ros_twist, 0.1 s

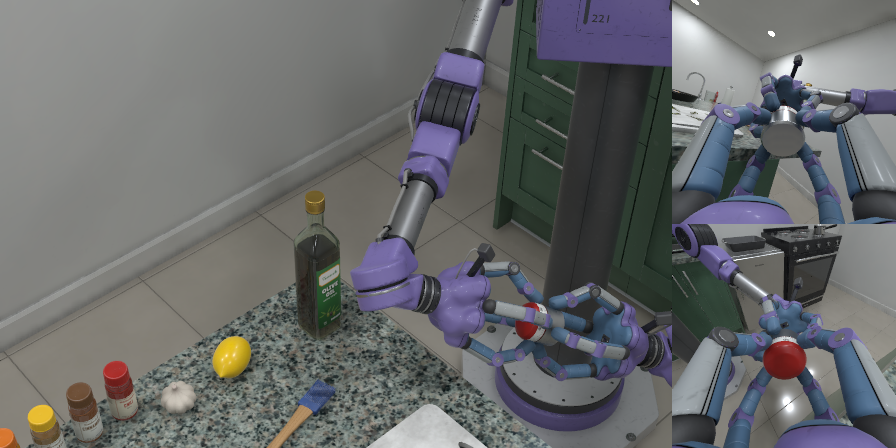R 704 -176 90, -22 87 -43, 77 -11 -62, 54, tips 0 -37 178, 38 0 178, 1 37 178, -36 0 178. L 695 -140 73, 22 -87 44, -52 27 81, 57, tips 0 36 178, 38 0 179, -1 -40 179, -38 1 179. Camera 1925 -311 1360, -74 -11 -66, -13 99 -2

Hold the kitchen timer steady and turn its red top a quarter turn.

right_twist: {linear: {x: 0.000, y: 0.000, z: 0.000}, angular: {x: 0.00, y: 0.00, z: 0.00}}
right_gripper: {position: 0.040}
right_thumb: {thumb_x: 0.000, thumb_y: 0.000, thumb_z: 0.000}
right_index: {index_x: 0.000, index_y: 0.000, index_z: 0.000}
right_middle: {middle_x: 0.000, middle_y: 0.000, middle_z: 0.000}
right_ring: {ring_x: 0.000, ring_y: 0.000, ring_z: 0.000}
left_twist: {linear: {x: 0.000, y: 0.000, z: 0.000}, angular: {x: 0.00, y: 0.00, z: 0.00}}
left_gripper: {position: 0.063}
left_thumb: {thumb_x: 0.000, thumb_y: 0.030, thumb_z: 0.005}
left_index: {index_x: 0.027, index_y: 0.001, index_z: 0.005}
left_middle: {middle_x: -0.001, middle_y: -0.025, middle_z: 0.004}
left_ring: {ring_x: -0.027, ring_y: 0.004, ring_z: 0.005}
